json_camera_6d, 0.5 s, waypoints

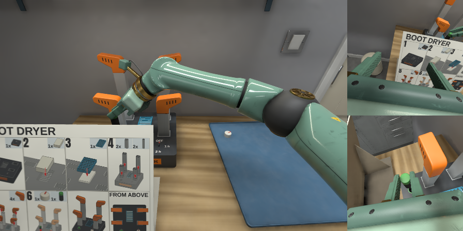R -187 -10 501, -78 47 42, 11 -56 82, 22. L -461 78 251, 8 -4 100, 100 5 -8, 106. Base. Head -10 34. Camera 495, 0 -83 -56
{"right": {"position": [-0.187, -0.010, 0.501], "rotation": [-0.616, -0.688, -0.384, 0.107, -0.556, 0.824], "gripper": 0.022}, "left": {"position": [-0.461, 0.078, 0.251], "rotation": [0.049, -0.998, -0.042, 0.996, 0.052, -0.075], "gripper": 0.106}, "base": [0.000, 0.000, 0.000], "head": [-0.178, 0.600]}

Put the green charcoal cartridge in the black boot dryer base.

{"right": {"position": [-0.191, 0.052, 0.546], "rotation": [-0.614, -0.692, -0.380, 0.119, -0.557, 0.822], "gripper": 0.000}, "left": {"position": [-0.461, 0.078, 0.251], "rotation": [0.049, -0.998, -0.043, 0.996, 0.052, -0.076], "gripper": 0.106}, "base": [0.000, 0.000, 0.000], "head": [-0.178, 0.600]}
